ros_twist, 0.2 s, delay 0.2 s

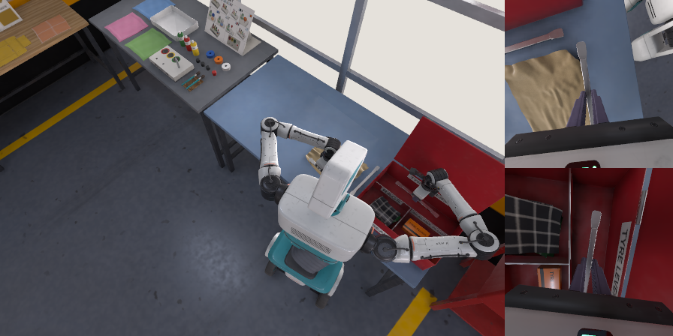R 458 -326 88, 11 -4 -99, 94 -33 11, 14. L 372 113 64, 0 0 -100, -93 37 0, 13. Base. Camera -399 -61 1489, 37 32 -87, 54 -84 -8

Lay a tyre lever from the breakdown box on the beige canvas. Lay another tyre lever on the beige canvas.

right_twist: {linear: {x: -0.006, y: 0.010, z: 0.097}, angular: {x: 0.00, y: 0.00, z: 0.02}}
right_gripper: {position: 0.000}
left_twist: {linear: {x: 0.159, y: -0.017, z: -0.002}, angular: {x: -0.02, y: -0.01, z: 0.15}}
left_gripper: {position: 0.000}
cmd_vel: {linear: {x: 0.000, y: 0.000}, angular: {z: 0.00}}
